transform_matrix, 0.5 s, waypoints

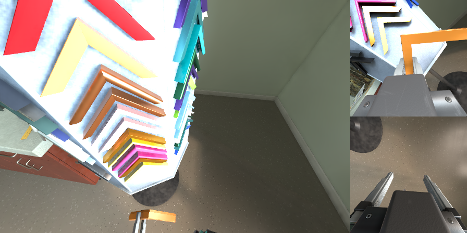R 327 -82 747, 0 0 -100, 0 -100 0, 80. L 237 199 952, 84 55 0, 38 -59 -71, 19. Base. Camera 266 44 1647, 56 38 -73, 56 -83 0
right matrix: 1.000 0.000 0.000 0.327 0.000 -1.000 0.000 -0.082 0.000 0.000 -1.000 0.747; gripper: 0.080
left matrix: 0.389 0.384 0.837 0.237 -0.593 -0.591 0.547 0.199 0.705 -0.709 -0.002 0.952; gripper: 0.019
base: 0.000 0.000 0.000

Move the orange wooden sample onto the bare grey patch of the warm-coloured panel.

right matrix: 1.000 0.000 0.000 0.326 0.000 -1.000 0.000 -0.082 0.000 0.000 -1.000 0.737
left matrix: 0.388 0.385 0.837 0.237 -0.594 -0.591 0.547 0.199 0.705 -0.709 -0.001 0.942; gripper: 0.000
